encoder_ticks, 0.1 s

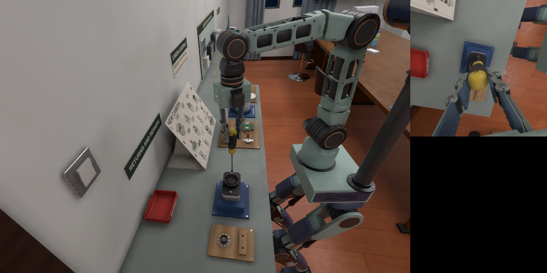R joints -11 -1 4 96 1 86 -94, 393 102 305, -1 1 -100, -94 -33 1, 31. Torso joints 306. Base. Camera 438 657 731, 7 -79 -61, -100 -3 -7
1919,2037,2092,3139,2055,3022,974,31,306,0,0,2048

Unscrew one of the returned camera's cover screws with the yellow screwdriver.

1922,2037,2096,3139,2053,3020,1305,0,306,0,0,2048
